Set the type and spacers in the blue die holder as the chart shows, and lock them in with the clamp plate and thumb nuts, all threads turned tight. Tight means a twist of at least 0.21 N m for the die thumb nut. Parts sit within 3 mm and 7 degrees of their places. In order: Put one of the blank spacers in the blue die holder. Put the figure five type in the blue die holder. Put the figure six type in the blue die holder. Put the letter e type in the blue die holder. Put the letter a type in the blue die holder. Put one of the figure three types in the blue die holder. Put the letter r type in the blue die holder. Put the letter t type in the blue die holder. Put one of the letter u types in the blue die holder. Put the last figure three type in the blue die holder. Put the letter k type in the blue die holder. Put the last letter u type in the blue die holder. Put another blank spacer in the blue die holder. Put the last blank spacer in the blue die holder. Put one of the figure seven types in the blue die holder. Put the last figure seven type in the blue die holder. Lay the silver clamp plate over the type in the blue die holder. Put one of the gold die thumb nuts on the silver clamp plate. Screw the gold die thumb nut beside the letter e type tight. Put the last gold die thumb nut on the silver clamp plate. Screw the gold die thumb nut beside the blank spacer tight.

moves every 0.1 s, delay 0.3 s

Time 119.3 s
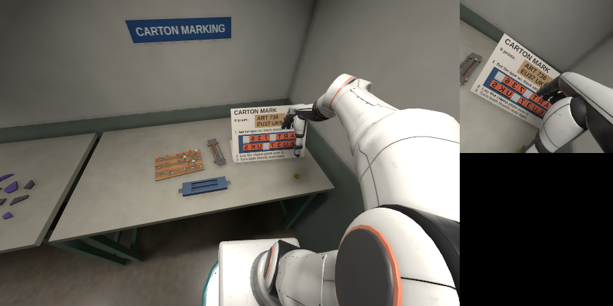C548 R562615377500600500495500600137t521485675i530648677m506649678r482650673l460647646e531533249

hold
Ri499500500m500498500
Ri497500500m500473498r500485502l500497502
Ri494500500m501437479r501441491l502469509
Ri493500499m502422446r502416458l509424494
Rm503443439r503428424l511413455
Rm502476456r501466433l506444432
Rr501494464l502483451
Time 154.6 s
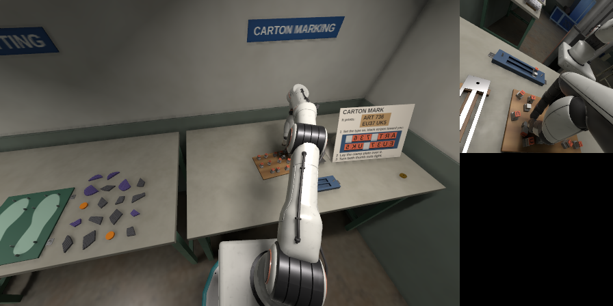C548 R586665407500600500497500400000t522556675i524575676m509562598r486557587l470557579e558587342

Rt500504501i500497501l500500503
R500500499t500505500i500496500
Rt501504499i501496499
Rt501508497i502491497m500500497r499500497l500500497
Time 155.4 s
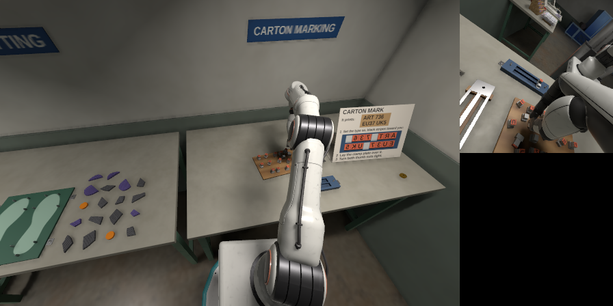C548 R587660403500600499514499401000t522558676i524575678m509562603r486557592l469556583e555575337

R499497501501472499500t500481500i499520500l500500502
R499497501500469499500i499512500
R499498502500467499500
R499498502501467500500
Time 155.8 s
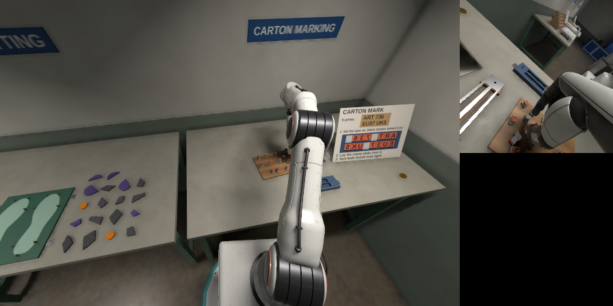C548 R587660404500600500541500409016t522541677i522593679m509562605r486557593l470556584e552570334

R499497503501466500500
R499497503501467499500
R499498503501466499500
R500499502501467500500
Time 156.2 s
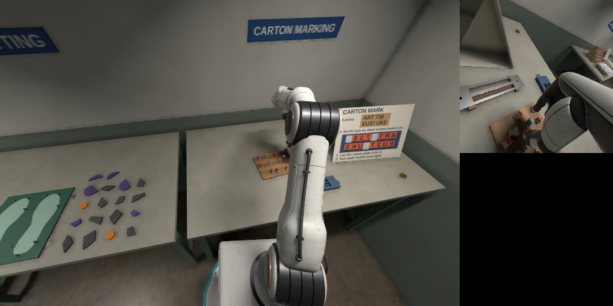C548 R587660405499600500580501440027t522533677i522600678m509562605r486557594l470556585e546559326

R500499502501467500500
R500499503501467500500
R499499503501467500500
R500500503501467500500
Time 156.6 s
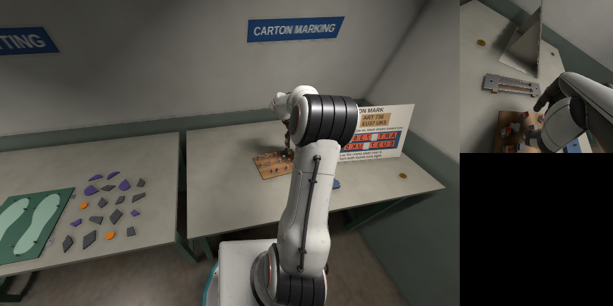C548 R587660407499600500599501488027t522532677i522600678m509562605r486557594l470556585e544549315

R500500503501467500500
R500500502502466501500
R500500502502469501500
R500501501501473501500
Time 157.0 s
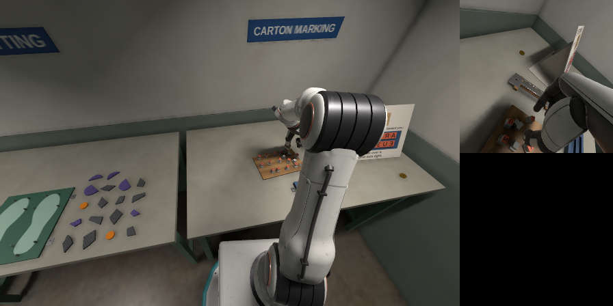C548 R586660409499600499593501538027t522532677i522600678m509562605r486557594l470556585e544543305

R500501502501476501500
R501501502501480501500
R501500501501484501500
R501501500501486501500
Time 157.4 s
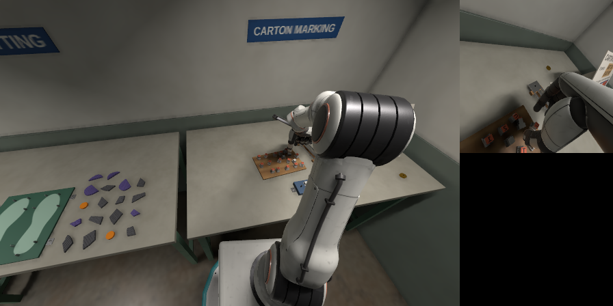C548 R586661410498600499567502574027t522532677i522600678m509562605r486557594l470556585e546540299

R500501500501487501500
R500501500501487501500
R500501500500487501500
R501502500500487501500
